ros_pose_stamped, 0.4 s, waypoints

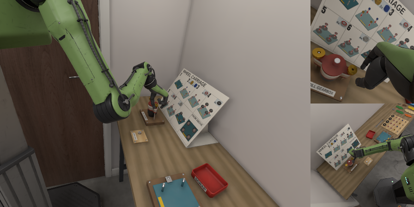R 420 -382 118, 0 0 -100, 61 -79 0, 14, tips 14 26 124, 15 68 125, 6 43 74, -10 40 66. Base. Camera -287 -607 533, 83 29 -47, 38 -92 12
pose: {position: {x: 0.4204, y: -0.3825, z: 0.1182}, orientation: {x: 0.947, y: 0.322, z: -0.002, w: 0.001}}
gripper: {position: 0.0141}
thumb: {thumb_x: 0.0140, thumb_y: 0.0265, thumb_z: 0.1240}
index: {index_x: 0.0147, index_y: 0.0677, index_z: 0.1252}
middle: {middle_x: 0.0065, middle_y: 0.0435, middle_z: 0.0742}
ring: {ring_x: -0.0101, ring_y: 0.0403, ring_z: 0.0659}
base: {forward: 0.0000, left: 0.0000, turn_left: 0.000}

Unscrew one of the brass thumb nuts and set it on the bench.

pose: {position: {x: 0.4166, y: -0.3697, z: 0.1183}, orientation: {x: 0.936, y: 0.351, z: -0.001, w: 0.000}}
gripper: {position: 0.0149}
thumb: {thumb_x: 0.0149, thumb_y: 0.0256, thumb_z: 0.1240}
index: {index_x: 0.0150, index_y: 0.0673, index_z: 0.1249}
middle: {middle_x: 0.0064, middle_y: 0.0435, middle_z: 0.0738}
ring: {ring_x: -0.0101, ring_y: 0.0403, ring_z: 0.0656}
base: {forward: -0.0001, left: 0.0000, turn_left: 0.000}
